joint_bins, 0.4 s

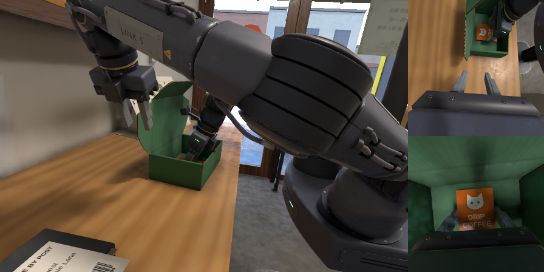R joints -7 51 34 101 -77 57 90, 495 -1 840, 36 -4 -93, -12 -99 0, 83. L joints 33 58 83 58 -53 101 -69, 569 209 1011, -5 -44 -90, -99 11 0, 40. Torso joints 447. Base. Camera 355 634 1125, 15 -95 -28, -98 -18 9

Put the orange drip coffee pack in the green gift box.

128 128 128 127 129 128 127 233 128 128 128 128 128 128 128 93 128 128 128 128
